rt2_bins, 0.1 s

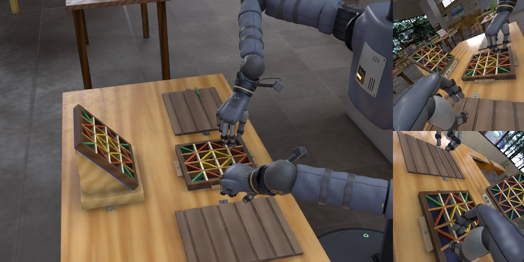R 472 -94 55, 1 0 -100, 77 64 1, 20, tips 15 29 124, 24 64 126, 7 65 125, -10 41 65, -22 40 58. L 541 203 93, -1 -34 -94, -58 77 -27, 24, tips 15 -27 124, 24 -66 125, 6 -66 126, -10 -40 66, -21 -39 60. Base. Camera 832 1222 929, -16 -84 -53, -98 20 -3

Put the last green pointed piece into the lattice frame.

0 130 110 129 128 127 121 191 128 128 128 128 128 128 128 128 128 128 128 128 128 128 128 128 128 128 128 128 128 192 128 128 128 128 128 128 128 128 128 128 128 128 128 128 128 128 128 128
